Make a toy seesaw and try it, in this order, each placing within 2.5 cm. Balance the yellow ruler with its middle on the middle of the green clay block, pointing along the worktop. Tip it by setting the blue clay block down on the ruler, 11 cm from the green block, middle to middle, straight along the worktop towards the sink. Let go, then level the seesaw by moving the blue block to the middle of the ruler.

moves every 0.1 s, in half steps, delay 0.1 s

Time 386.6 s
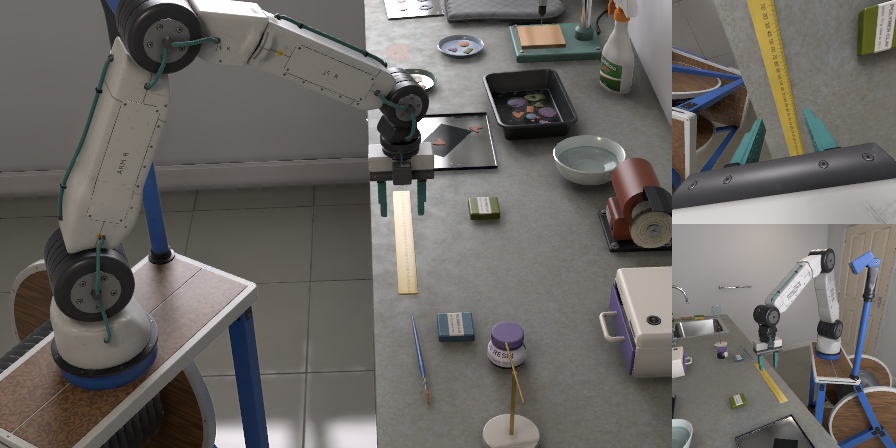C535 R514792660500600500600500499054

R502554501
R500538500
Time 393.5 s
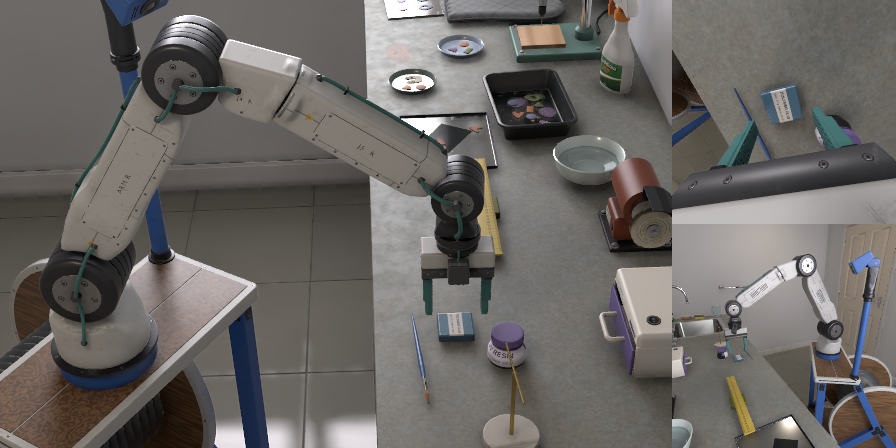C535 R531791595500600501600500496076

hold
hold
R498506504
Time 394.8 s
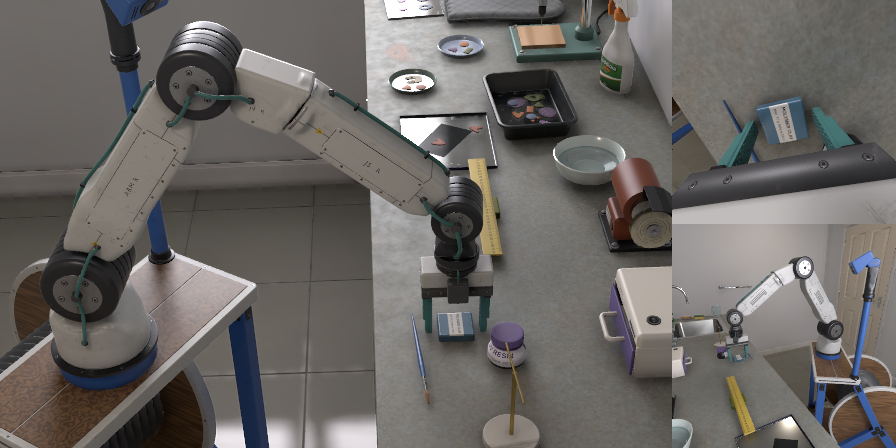C535 R531802596500600500600500498076

hold
hold
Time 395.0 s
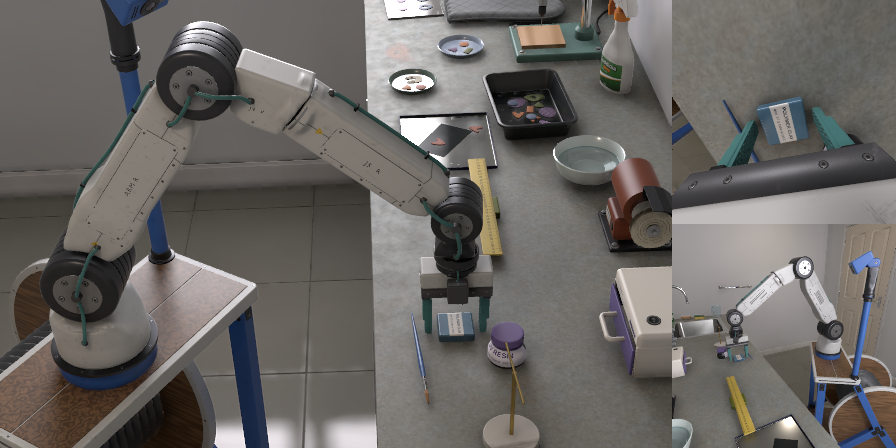C535 R531802596500600500600500498076

hold
hold
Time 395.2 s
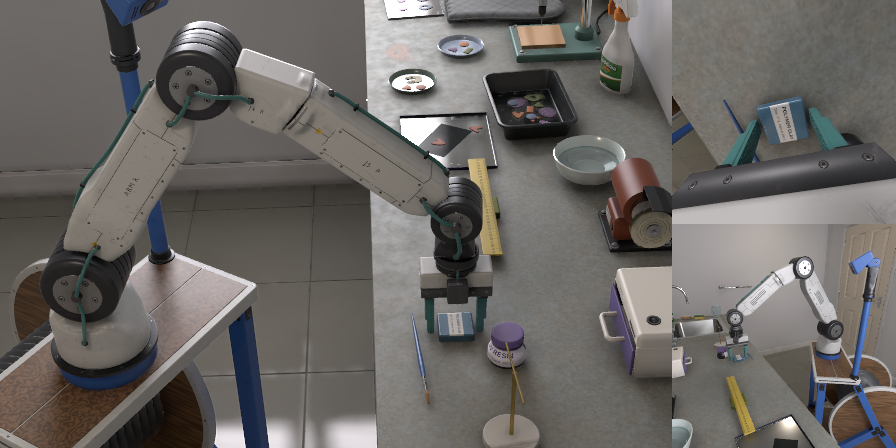C535 R531802596500600500600500498056

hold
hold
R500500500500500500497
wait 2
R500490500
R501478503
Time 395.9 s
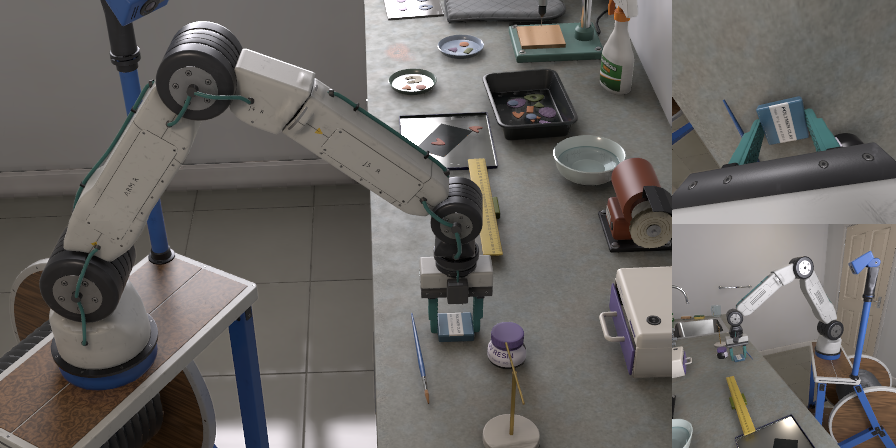C535 R531802596500600500600500498057

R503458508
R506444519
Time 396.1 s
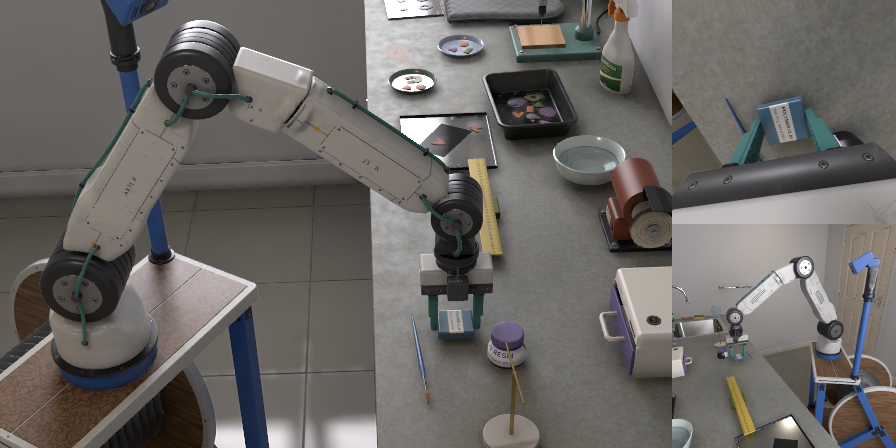C535 R531800597500600500600500498057

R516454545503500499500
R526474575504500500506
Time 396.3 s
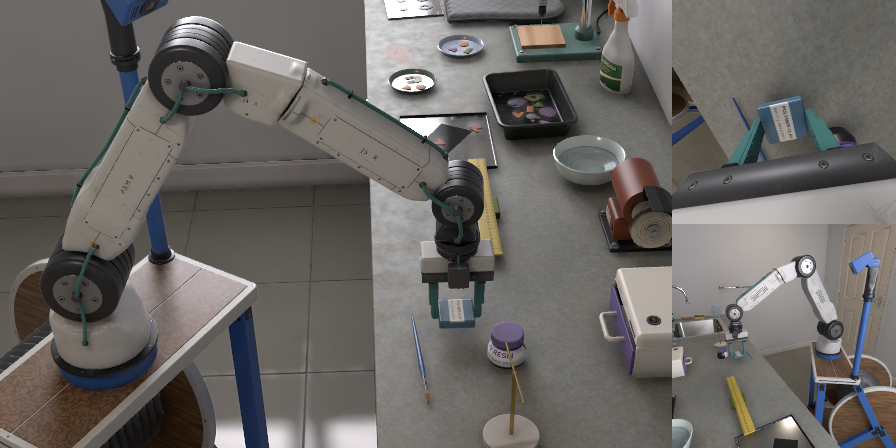C535 R532794598500600500600500498057

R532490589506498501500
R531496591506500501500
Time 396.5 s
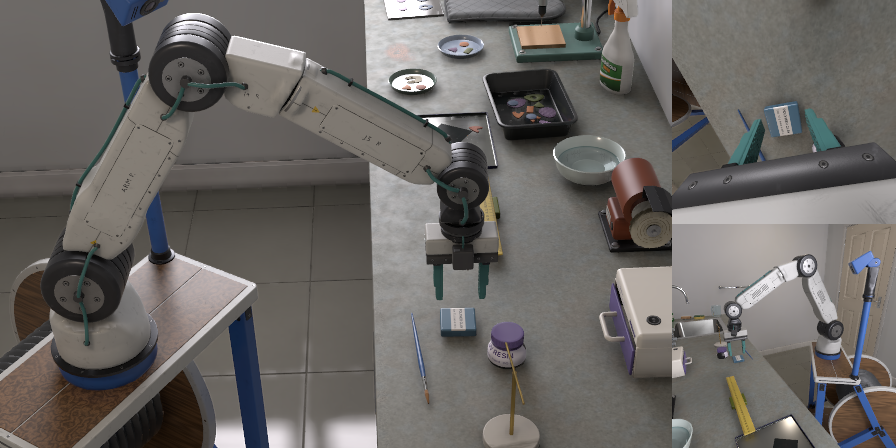C535 R535791609500600502600500499054

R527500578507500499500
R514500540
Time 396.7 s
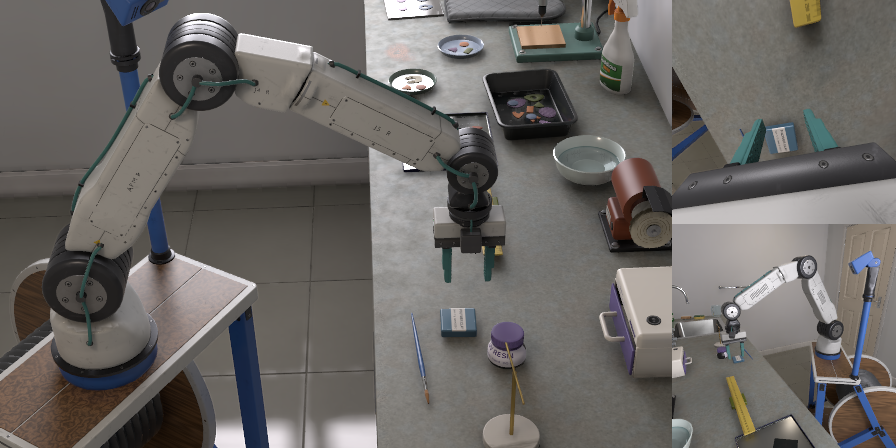C535 R539791619500600505600501498053

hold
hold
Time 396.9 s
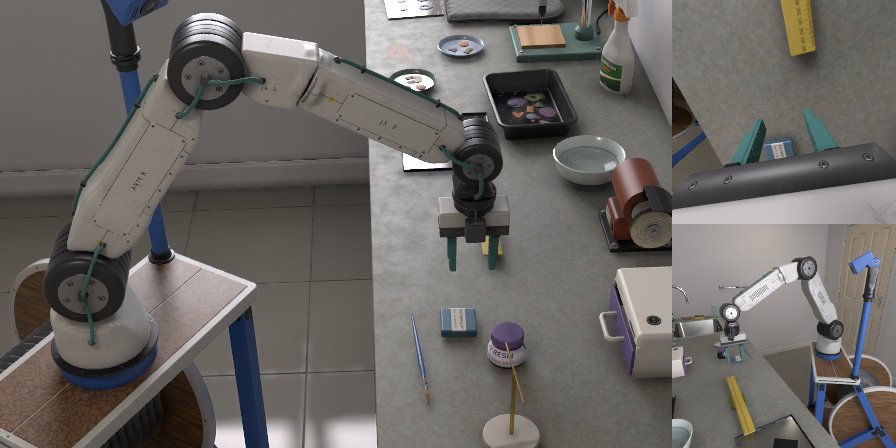C535 R540791621500600506600500499053

R496502489500500500522
R492508476497502501500
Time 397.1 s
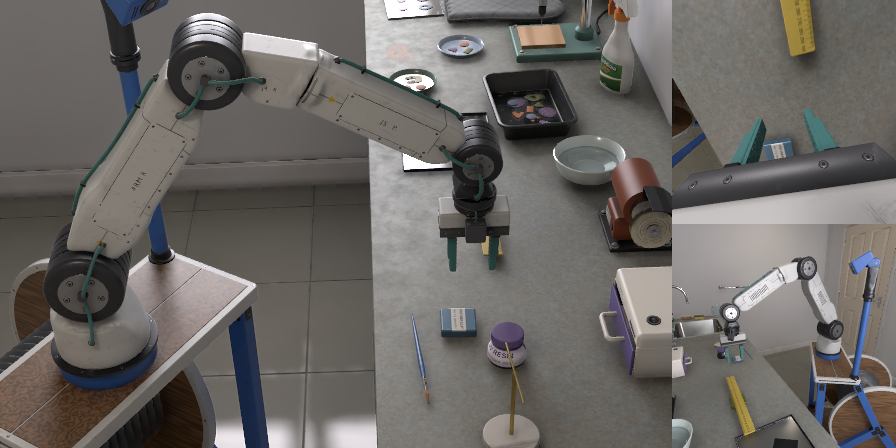C535 R540791621500600506600500499053

R484514455496504500500
R479520438494506499500
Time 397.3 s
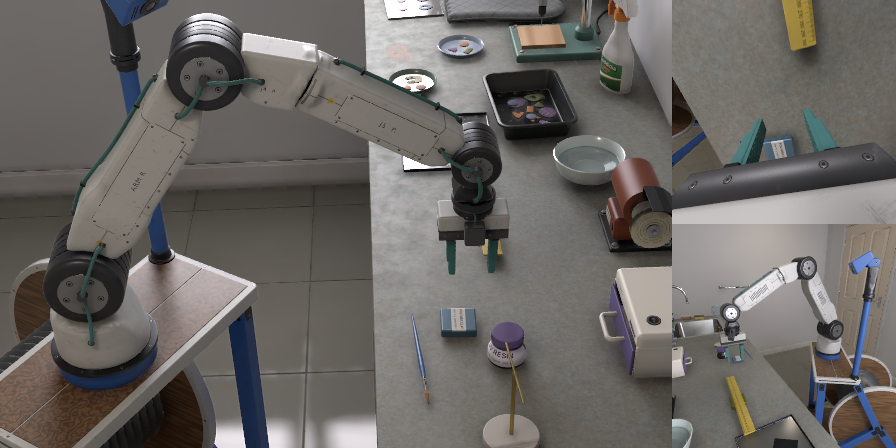C535 R539792618500600505600500498053

R481518439494504499500
R484514450494504499500
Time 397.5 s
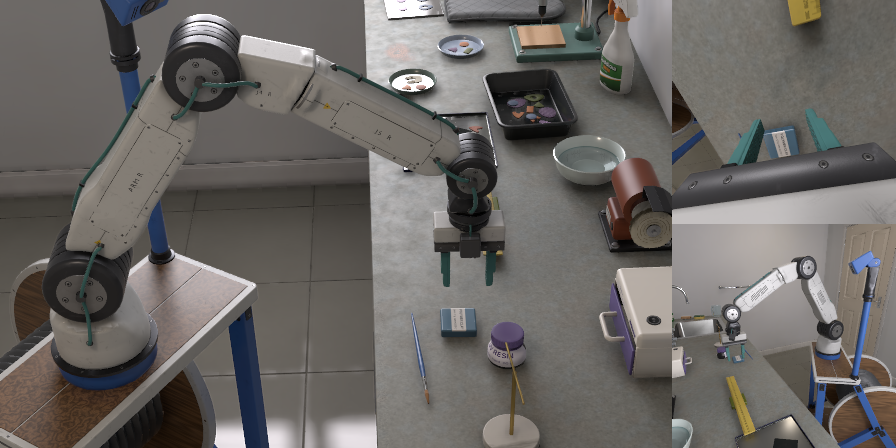C535 R537794612500600503600500496074

R489508468496502500500
R494506484
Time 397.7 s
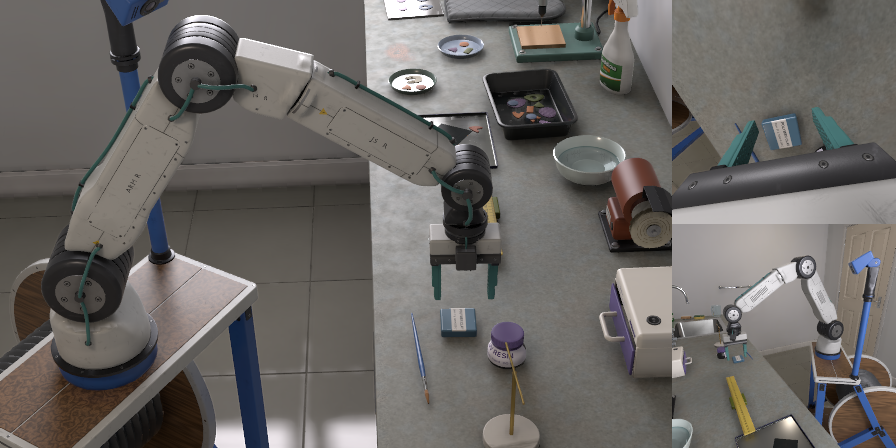C535 R535795606500600500600500494075

hold
R500500500
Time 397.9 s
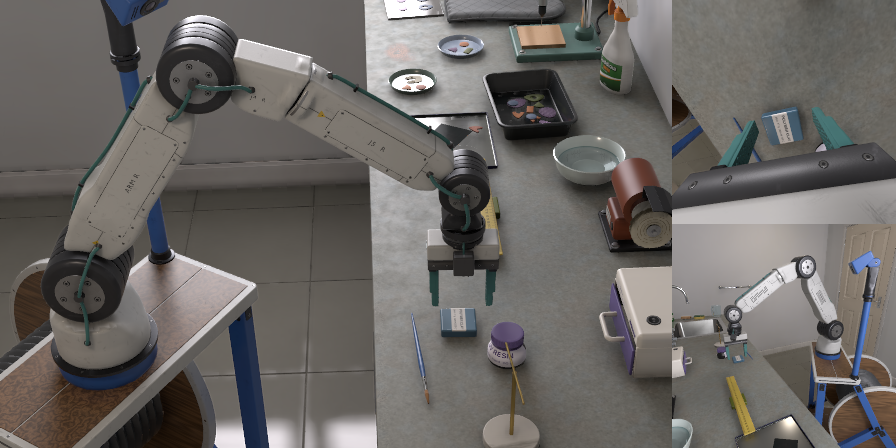C535 R534796605500600500600500495075

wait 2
R497504492
R493510483
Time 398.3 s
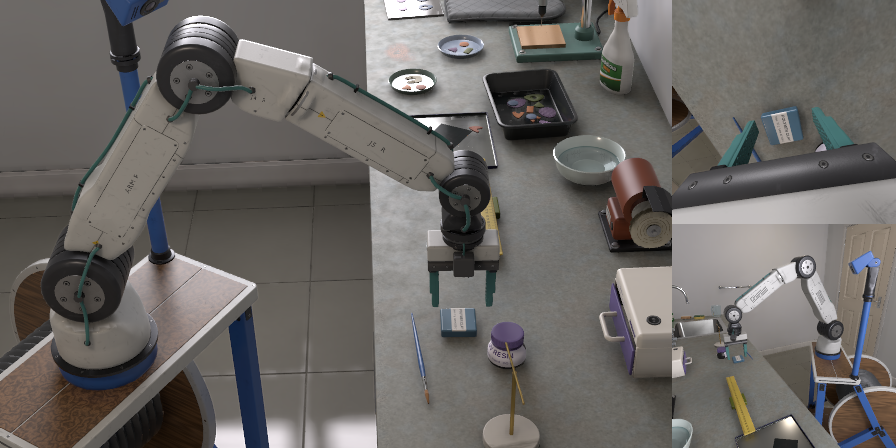C535 R534796605500600500600500495075

R491520478
R493528479
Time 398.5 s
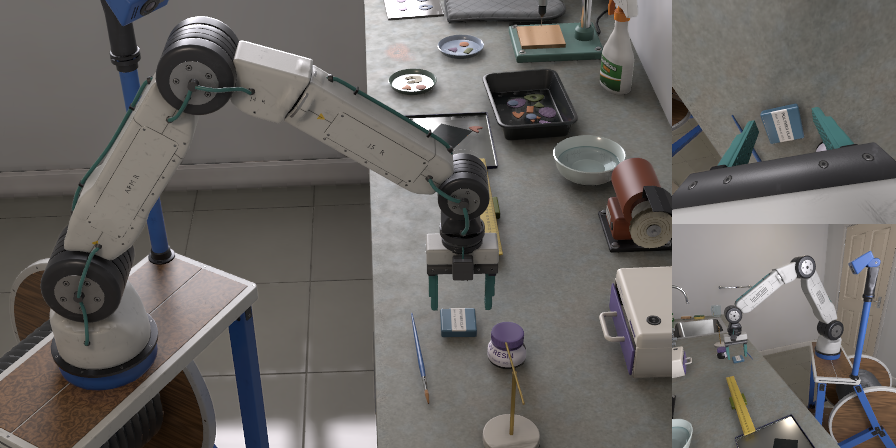C535 R533798602500600500600500495075

R494526484
R498516495
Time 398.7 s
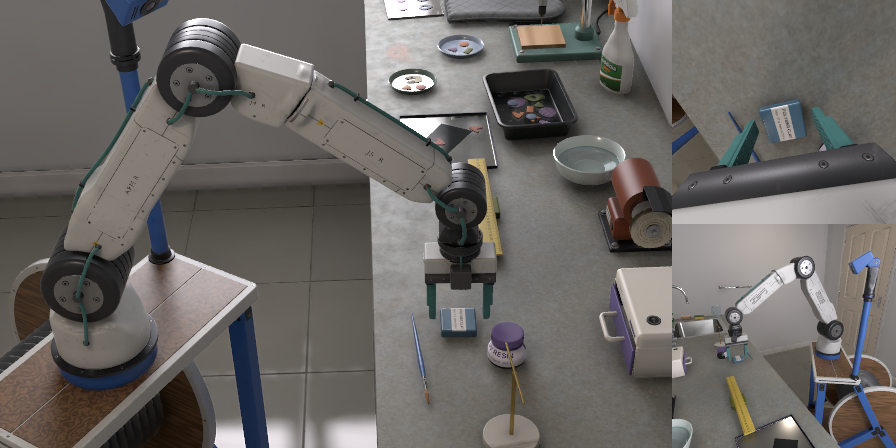C535 R533800600500600500600500495075

hold
hold
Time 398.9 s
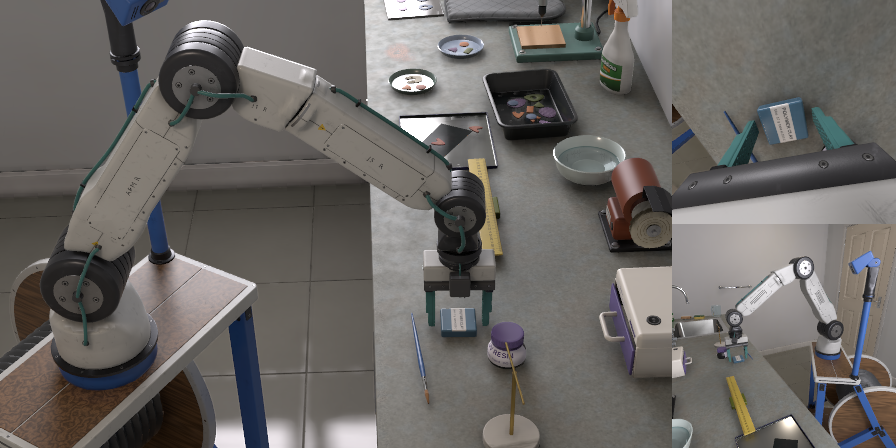C535 R533802600500600500600500495075

R500500500500500500477
hold
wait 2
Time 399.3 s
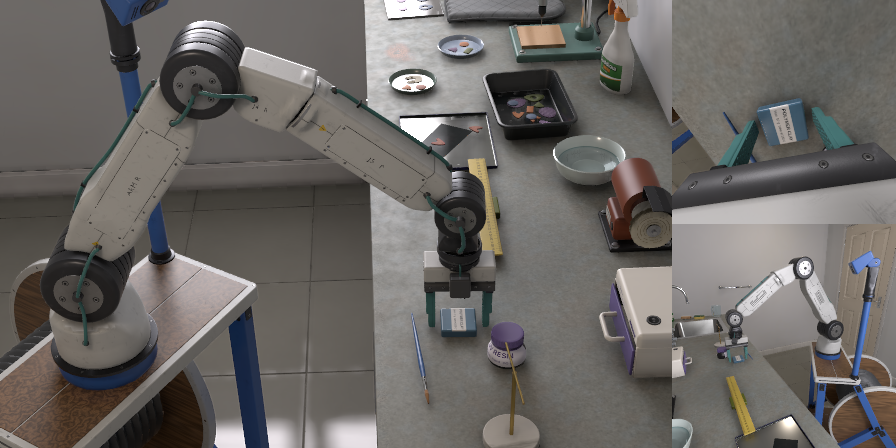C535 R533802600500600500600500495075

hold
hold
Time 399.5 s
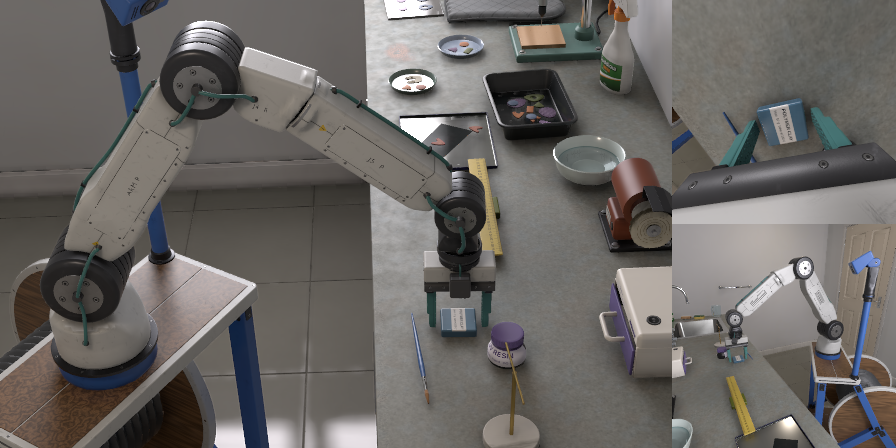C535 R533802600500600500600500495058

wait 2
R500490500
R499478502
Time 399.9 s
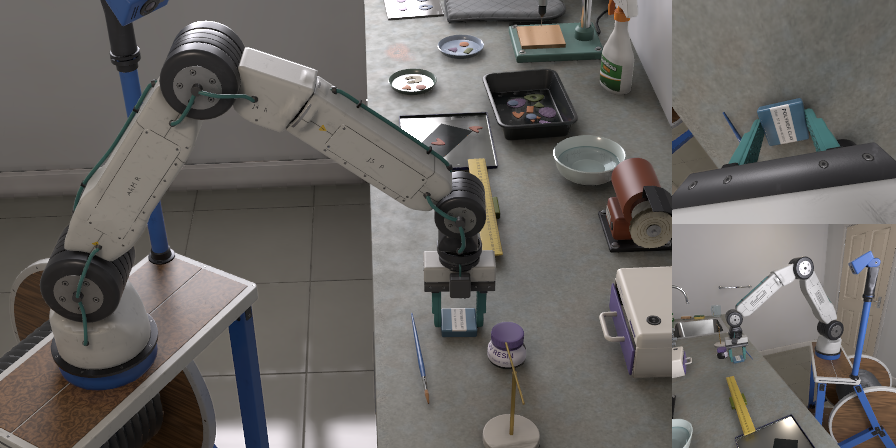C535 R533802600500600500600500495056

R501458507
R506446516
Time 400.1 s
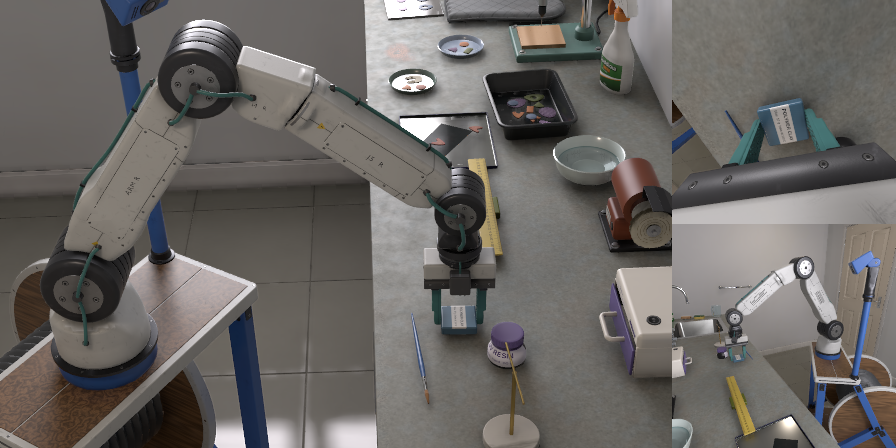C535 R532799600500600500600500495056

R515454543504498500500
R524472570506498501500
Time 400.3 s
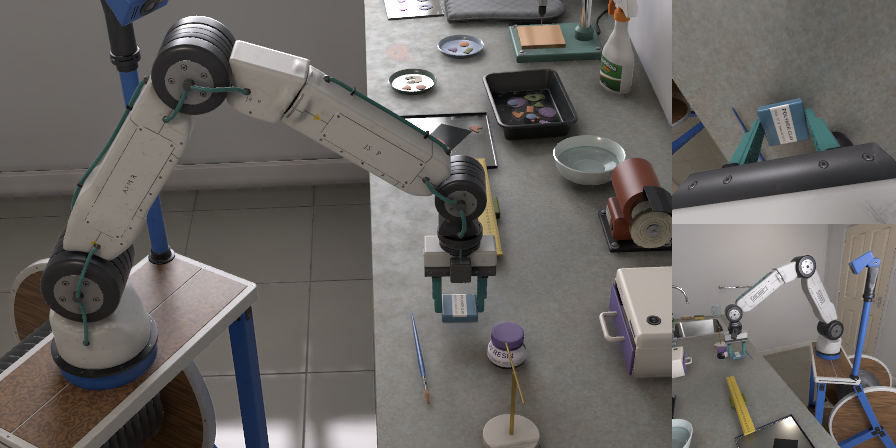C535 R533794602500600500600500495056

R529486586506498501500
R530496590507498499500
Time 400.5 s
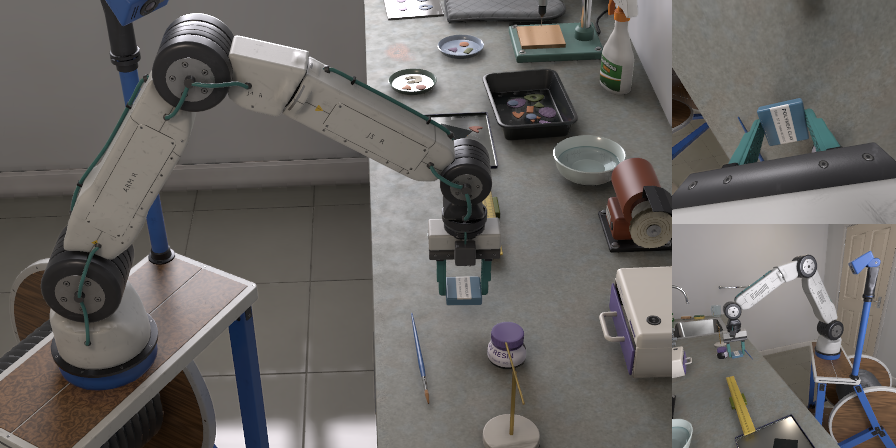C535 R537790611500600503600500496056

R531500591507498499500
R530500590507498499500
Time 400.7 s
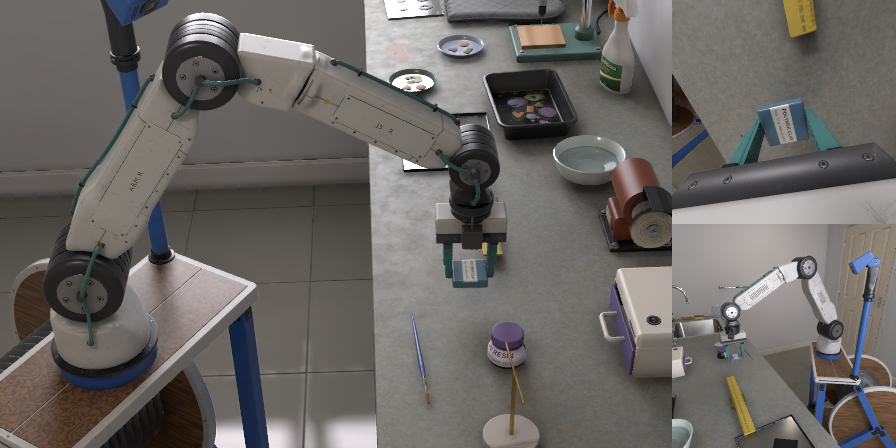C535 R539790619500600505600500496056

R530502588507498499500
R530500588507498499500
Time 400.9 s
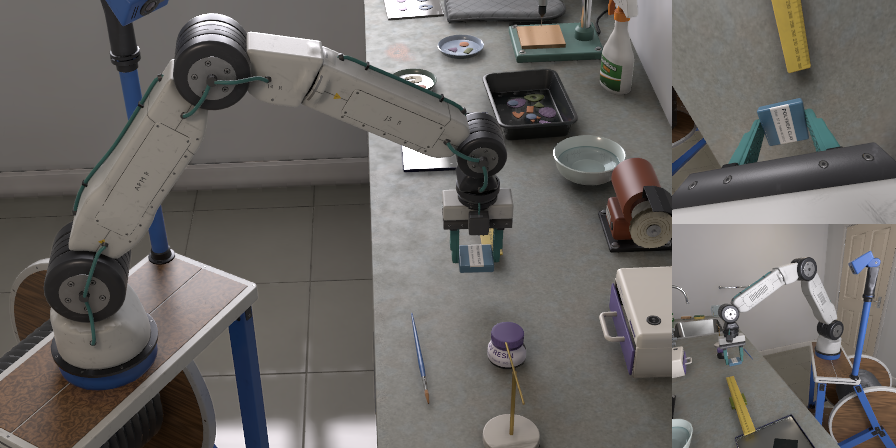C535 R544791631500600508600500497056

R529502586506498501500
R527504578504498500500
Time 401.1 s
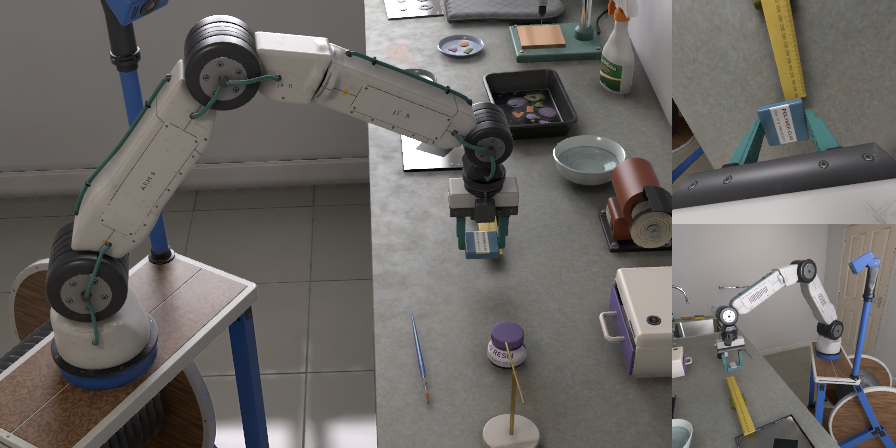C535 R547791641500599510600500498056

R519512556
R512518535
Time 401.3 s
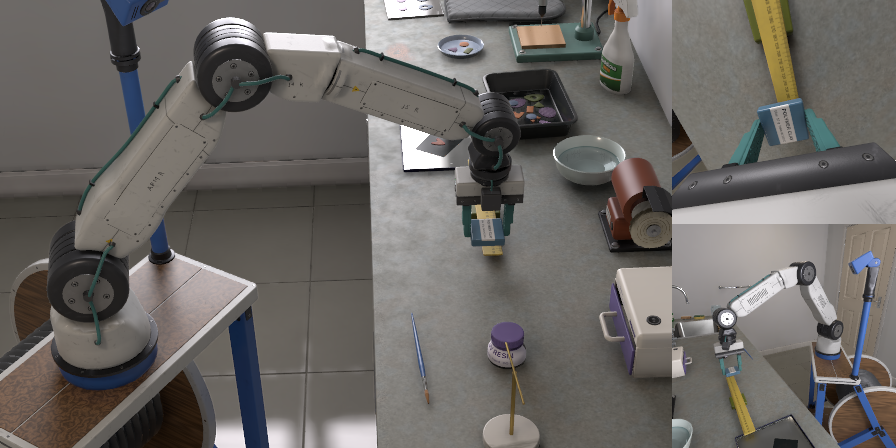C535 R550791647500599511600500499056

R506516516
R502510505
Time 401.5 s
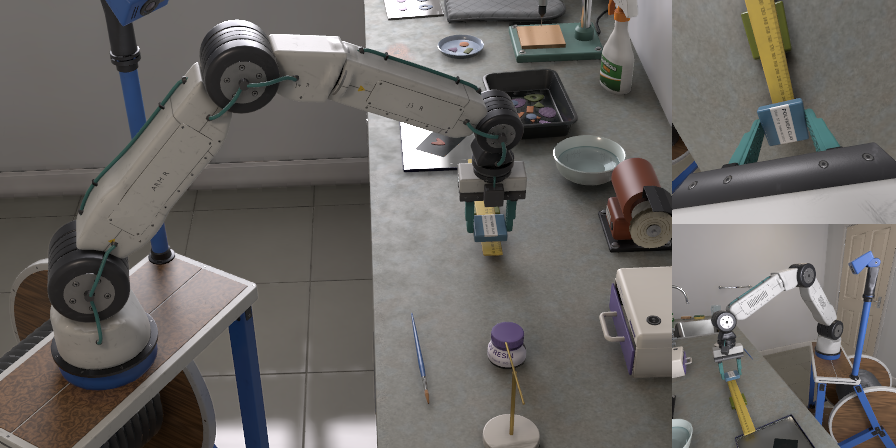C535 R551794652500599511600500499056

R500504500
hold
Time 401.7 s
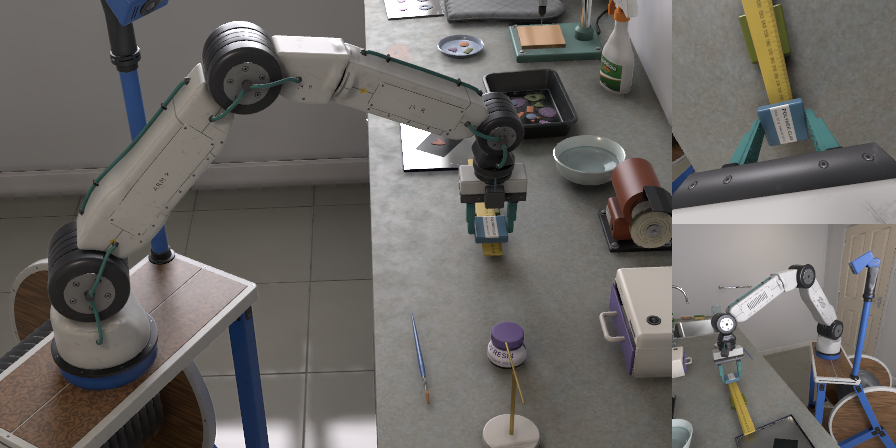C535 R551795652500599511600500499056

hold
hold
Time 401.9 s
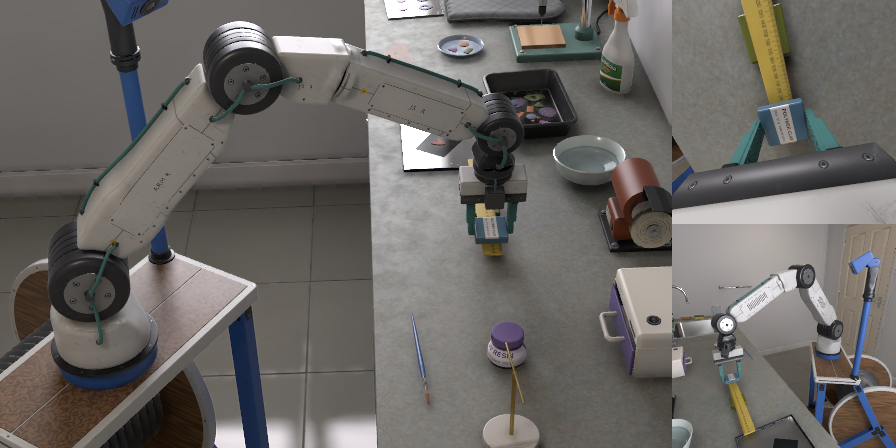C535 R551795652500599512600500499056

R500506500
R500514500
R500518500
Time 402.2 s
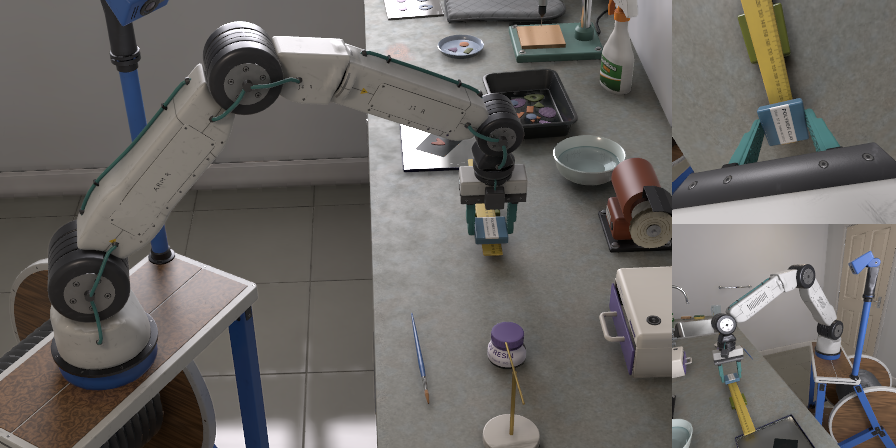C535 R551795652500599512600500499056

R500516500
R500516500
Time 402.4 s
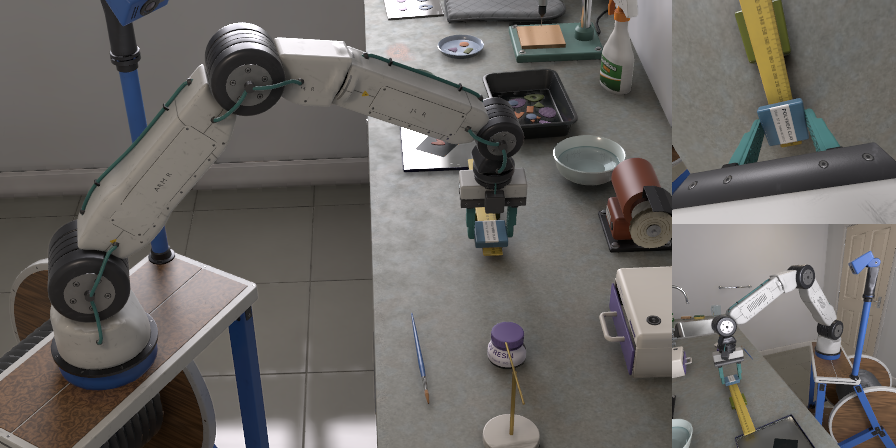C535 R551798652500599512600500499056

R497514501
R497508501
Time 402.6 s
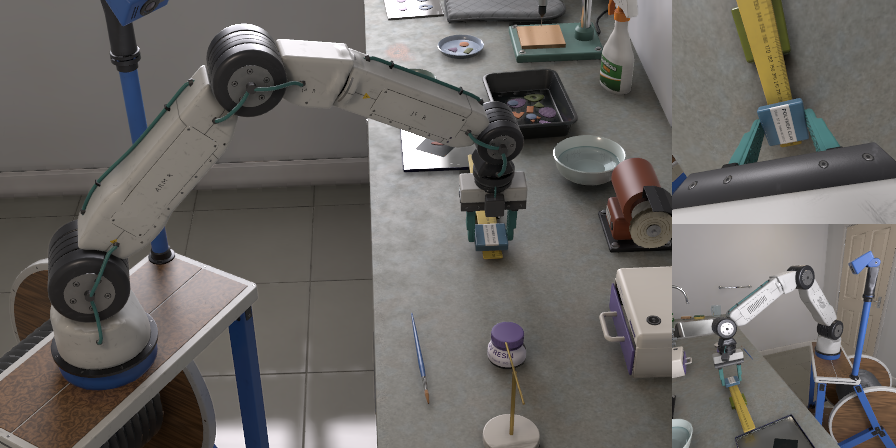C535 R551799652500599512600500499056

R500502500
hold
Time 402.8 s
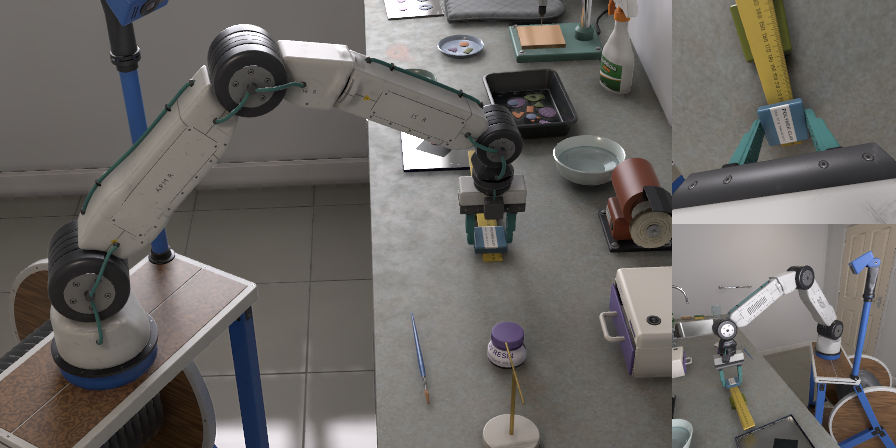C535 R551800652500599512600500499056

hold
R500500500500500500519
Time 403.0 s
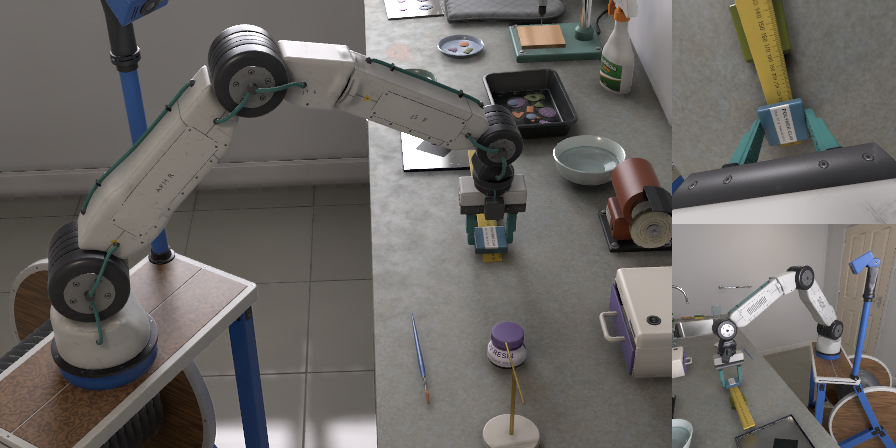C535 R551800652500599512600500499056

hold
hold
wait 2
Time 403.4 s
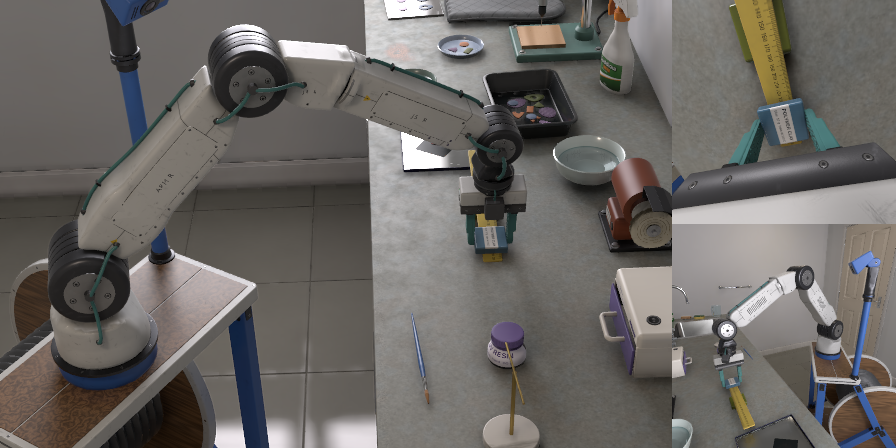C535 R551800652500599512600500499071

hold
R500498500
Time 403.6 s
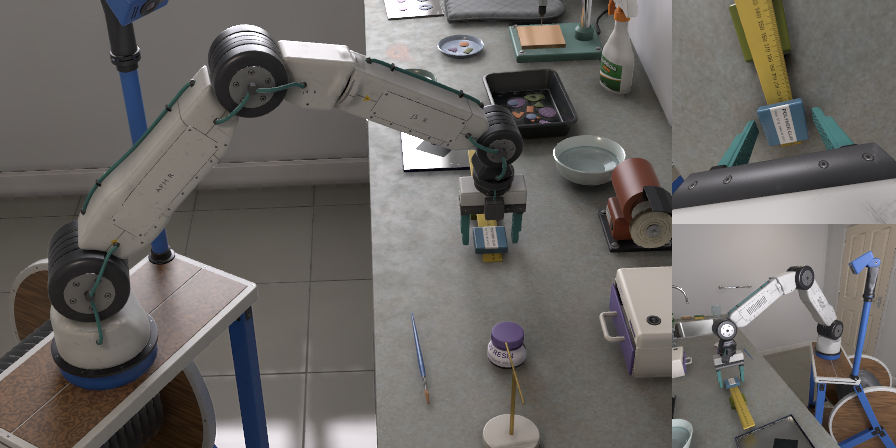C535 R551800652500599512600500499075

R498492499
R499484497
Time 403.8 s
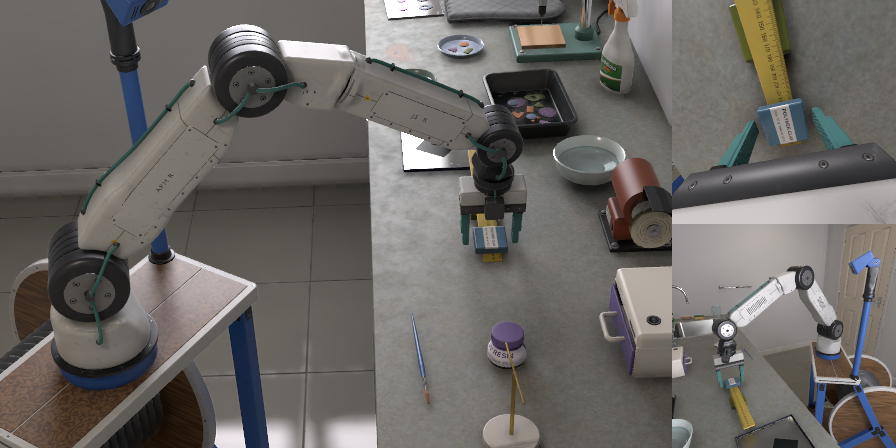C535 R551800652500599512600500499075

R500474496
R500466496
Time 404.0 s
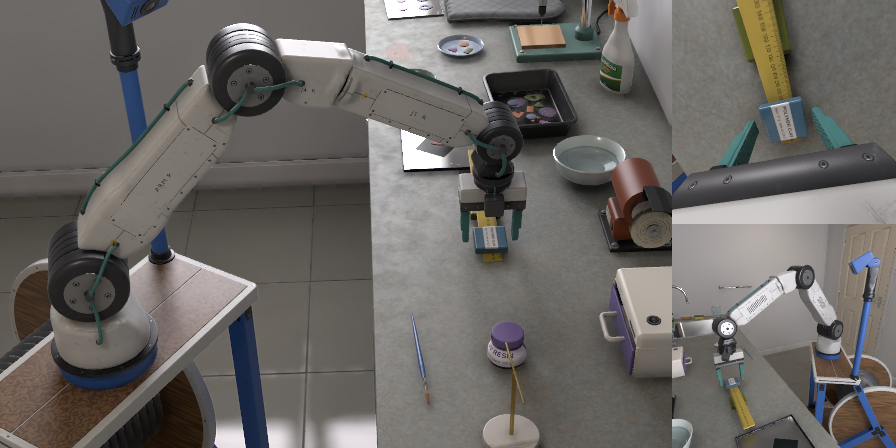C535 R551797652500599512600500499075

R499470497
R501480498
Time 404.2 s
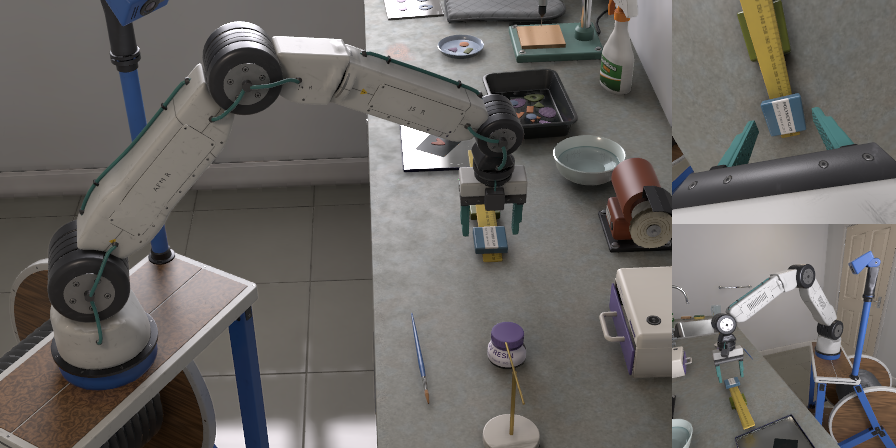C535 R551794651500599512600500499075

R501490498
hold
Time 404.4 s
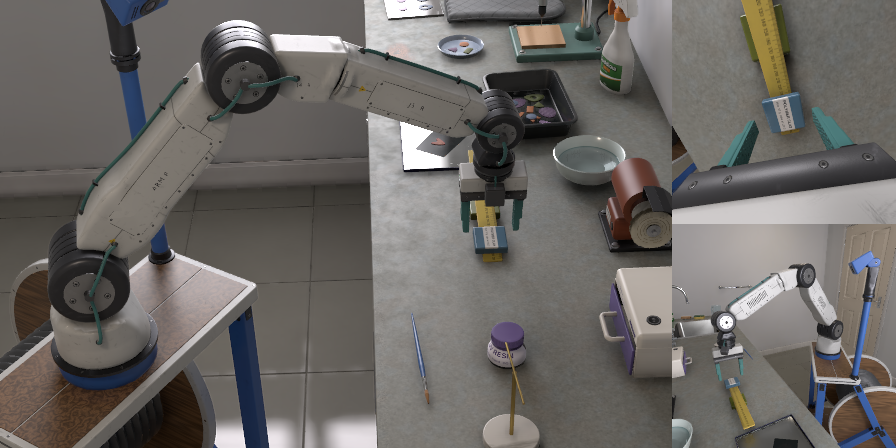C535 R551792651500599512600500499075

hold
R500510500
R500520500
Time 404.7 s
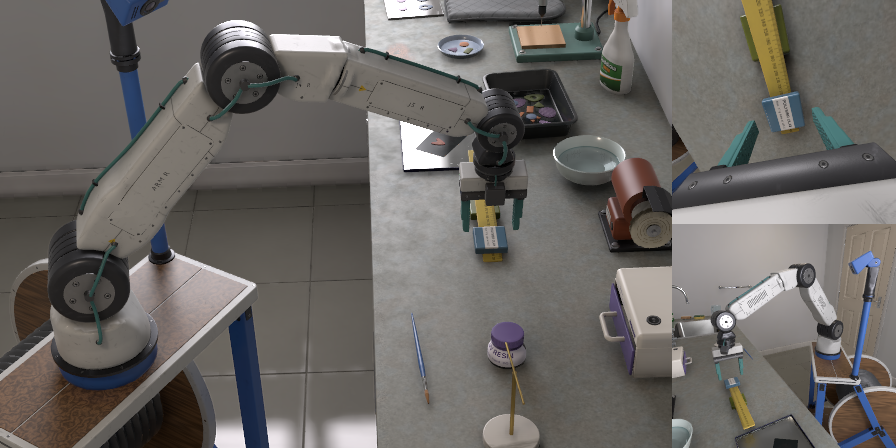C535 R551792651500599512600500499075

R500528500
R499532502
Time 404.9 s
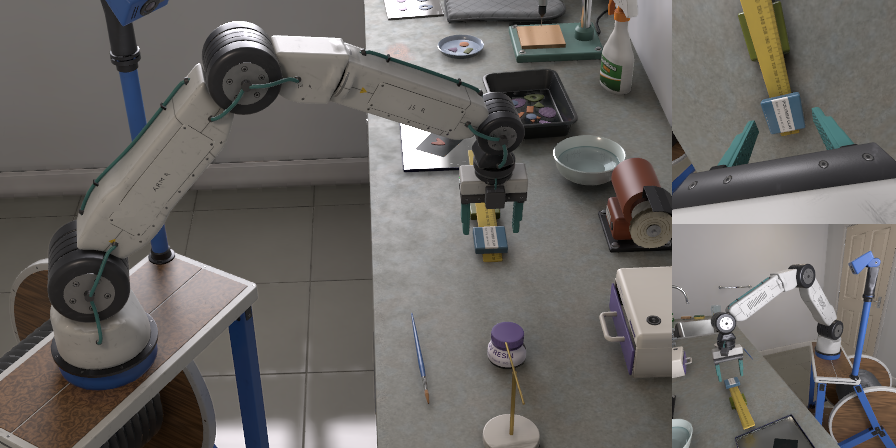C535 R551795651500599512600500499075

R501528503
R499516502
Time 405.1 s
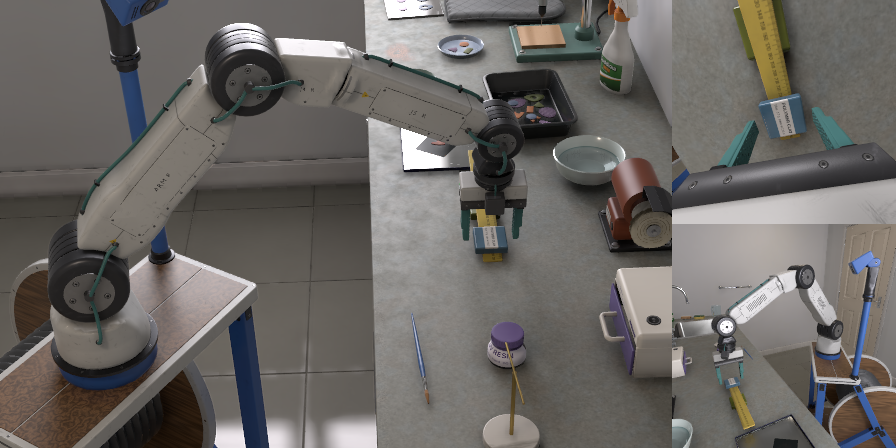C535 R551798651500599512600500499075

R500506500
R500502500
